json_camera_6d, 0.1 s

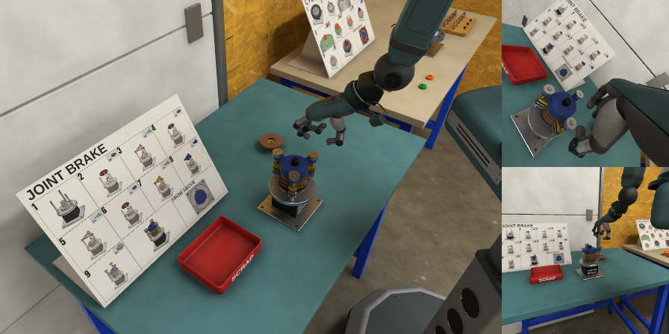R 156 -58 914, -5 71 70, -95 -24 18, 24, tips 16 20 106, 16 74 107, 6 44 74. Base. Camera 790, 0 -73 -69
{"arm": {"position": [0.156, -0.058, 0.914], "rotation": [-0.297, 0.659, -0.691, -0.954, -0.243, 0.178], "gripper": 0.024, "thumb": [0.016, 0.020, 0.106], "index": [0.016, 0.074, 0.107], "middle": [0.006, 0.044, 0.074]}, "base": [0.000, 0.000, 0.000]}

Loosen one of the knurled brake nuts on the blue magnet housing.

{"arm": {"position": [0.153, -0.055, 0.920], "rotation": [-0.425, 0.548, -0.720, -0.901, -0.334, 0.278], "gripper": 0.024, "thumb": [0.016, 0.021, 0.106], "index": [0.016, 0.074, 0.107], "middle": [0.006, 0.043, 0.075]}, "base": [0.000, 0.000, 0.000]}
